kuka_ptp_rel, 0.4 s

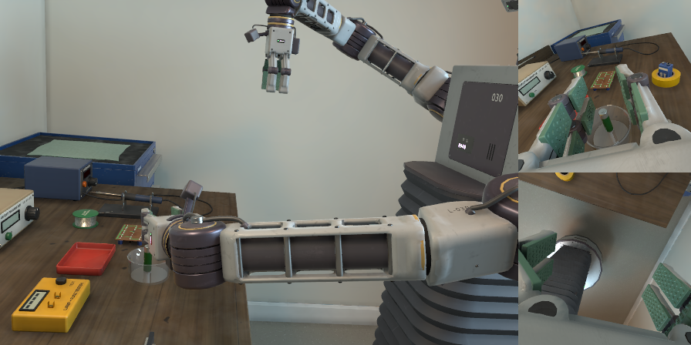R joints 124 40 -104 93 -64 97 -129, 562 -166 339, 0 0 -100, 0 -100 0, 112. L joints 65 39 -73 53 -22 57 -94, 778 182 109, 32 -93 -19, -94 -33 3, 40. Torso joints 280. Camera 695 908 389, -11 -97 -23, -99 8 10

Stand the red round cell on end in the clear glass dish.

L: PTP_REL {A1 14.07, A2 1.39, A3 -14.52, A4 7.98, A5 -17.69, A6 0.86, A7 20.13}
